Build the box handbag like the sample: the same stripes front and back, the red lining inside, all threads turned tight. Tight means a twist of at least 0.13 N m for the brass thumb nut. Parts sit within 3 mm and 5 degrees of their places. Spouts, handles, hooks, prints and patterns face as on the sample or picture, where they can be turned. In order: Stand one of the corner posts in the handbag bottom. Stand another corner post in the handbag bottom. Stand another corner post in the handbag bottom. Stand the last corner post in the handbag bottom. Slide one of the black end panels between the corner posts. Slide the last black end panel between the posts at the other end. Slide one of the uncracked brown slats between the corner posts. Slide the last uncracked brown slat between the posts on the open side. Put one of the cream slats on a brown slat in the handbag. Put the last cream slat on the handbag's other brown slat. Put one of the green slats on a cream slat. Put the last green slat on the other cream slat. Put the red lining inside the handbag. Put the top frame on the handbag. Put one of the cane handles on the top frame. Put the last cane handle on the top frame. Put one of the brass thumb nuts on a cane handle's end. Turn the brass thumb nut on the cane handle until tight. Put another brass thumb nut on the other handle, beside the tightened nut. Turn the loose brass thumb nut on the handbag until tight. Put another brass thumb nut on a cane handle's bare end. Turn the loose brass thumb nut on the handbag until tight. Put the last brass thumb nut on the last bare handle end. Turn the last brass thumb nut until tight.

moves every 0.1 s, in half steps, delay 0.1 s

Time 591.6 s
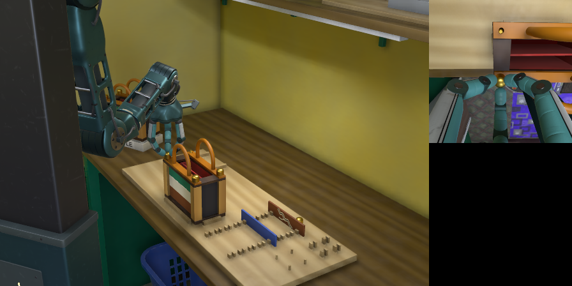C523 R464661614500600499503499400014t500485653i514508653m487507652e435620540

R501492498500394500500
R502498501500384500500
R501504504500382500500
R501508504500396502500
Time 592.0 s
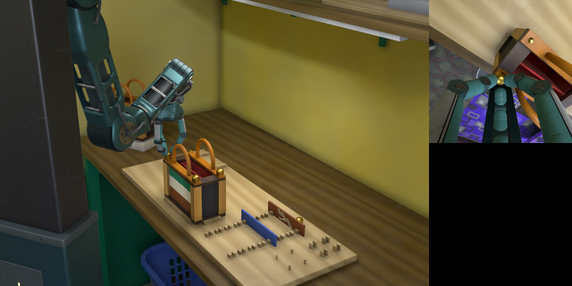C523 R464660614501600499576499435013t500485653i513507653m487507652e442617549

R500510502500478502500
R500512500500566500500
R499510496500612498500
R499506496500620500500
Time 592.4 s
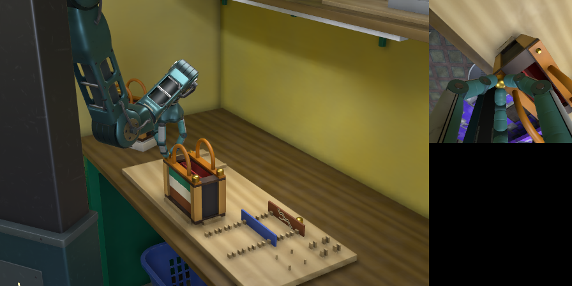C523 R464661614500600499558499419013t500485653i513507652m487508652e440618546

R500502498500622500500
R500498500500604500500
R500494500502524500500
R500492498502436500500m501500501
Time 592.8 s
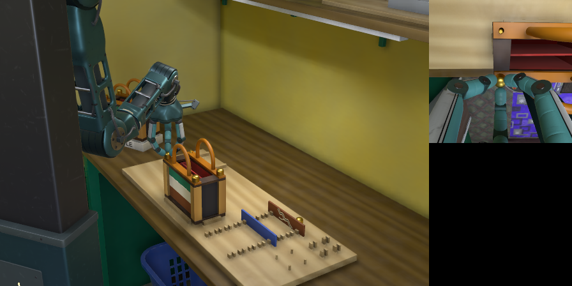C523 R464661614499600499503499400014t500485653i513508653m487507652e435620540

R500492500502392500500
R500496502502384500500
R503504503500382500500
R502508501500398500500m500500499
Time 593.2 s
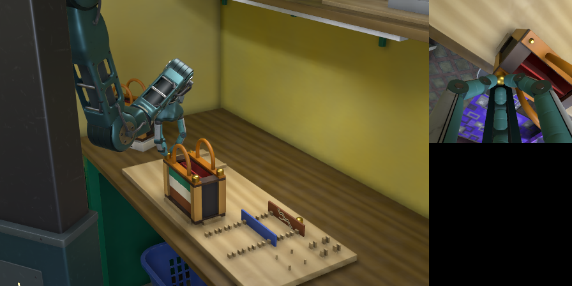C523 R464660614500600500576499435012t500485653i513507653m488507653e442617549

R500510502500480500500
R500512500500566500500
R500510498500610500500
R499506496500620500500
